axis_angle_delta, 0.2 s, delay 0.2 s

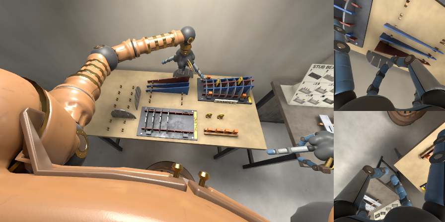R 378 -517 247, 0 0 -100, 97 23 0, 14, tips 0 -17 179, 144 0 159, 0 17 179, -143 0 160. L 792 118 168, 12 2 -99, -98 13 -12, 14, tips 0 17 179, 143 0 160, 0 -16 178, -146 0 158. Base. Head 17 62. Camera 98 16 868, 45 14 -88, 29 -96 0

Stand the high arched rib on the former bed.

right position: 0.0 0.0 0.0; gripper: 1.5; thumb: 0.0 -0.1 0.0; index: 0.3 0.0 -0.3; middle: 0.0 0.1 0.1; ring: -0.4 0.0 -0.4
left position: 8.8 -0.1 -0.1; rotation: -0.09 -0.21 0.97 18.7; gripper: 1.4; index: 0.4 0.0 -0.4; middle: 0.0 0.0 0.0; ring: 0.0 0.0 0.0
base: 0.0 0.0 0.0
head: -0.1 0.0
